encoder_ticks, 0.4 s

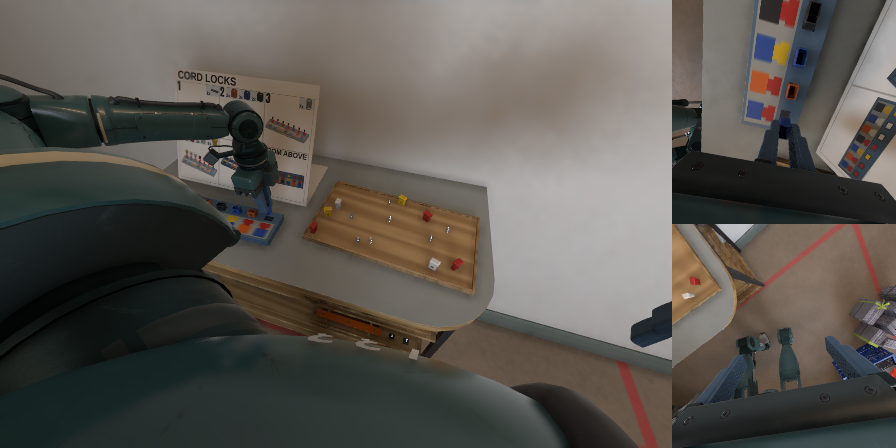R joints 98 50 -76 125 -74 103 -103, 343 -176 1032, 0 0 -100, 0 -100 0, 110. L joints 60 93 -77 109 87 -74 -50, 336 475 839, 0 -1 -100, 91 41 -1, 14. Torso joints 355. Base. Head 40 48. Camera 90 50 1281, 52 43 -74, 64 -77 0
3167,2622,1181,3470,1210,3223,877,110,2736,3105,1170,3284,3033,1209,1482,14,355,0,0,2048,2498,2594

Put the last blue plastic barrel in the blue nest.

3167,2622,1181,3470,1210,3223,877,110,2727,3102,1162,3279,3027,1227,1480,0,355,0,0,2048,2498,2594
